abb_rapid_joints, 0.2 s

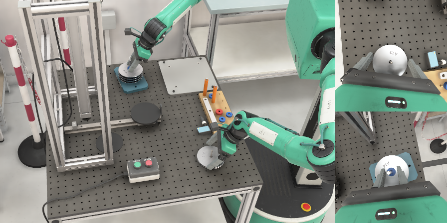R joints 76 24 -90 76 -124 59 49, 772 -92 77, 49 10 -86, 21 -98 0, 34. L joints 80 75 -120 132 26 -53 -100, 450 338 25, 50 -3 -87, -5 -100 0, 104. Torso joints 642. Base. Camera 651 1314 1231, -2 -70 -71, -100 -1 4
T_ROB_R: MoveAbsJ [76.0,24.1,-90.4,76.4,-124.0,59.4,49.3], vmax, fine, tool0;
T_ROB_R: g_MoveTo 33.8;
T_ROB_L: MoveAbsJ [80.5,74.6,-120.2,131.6,26.1,-53.5,-100.1], vmax, fine, tool0;
T_ROB_L: g_MoveTo 104.2;
Set_torso [641.8];
Set_base [0.0,0.0,0.0];

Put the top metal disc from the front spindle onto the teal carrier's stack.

T_ROB_L: MoveAbsJ [80.2,74.5,-120.2,131.7,25.2,-53.6,-99.6], vmax, fine, tool0;
T_ROB_L: g_MoveTo 101.2;
